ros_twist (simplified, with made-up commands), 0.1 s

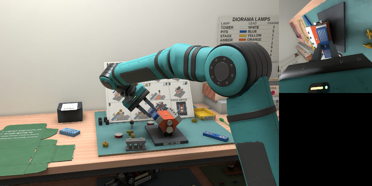R 635 404 118, 23 -67 -70, -24 66 -71, 26. Camera -433 289 473, 96 15 -24, 15 -99 -1

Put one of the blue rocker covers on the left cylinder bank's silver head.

twist: {linear: {x: -0.001, y: 0.000, z: -0.007}, angular: {x: 0.09, y: -0.01, z: 0.00}}
gripper: {position: 0.036}
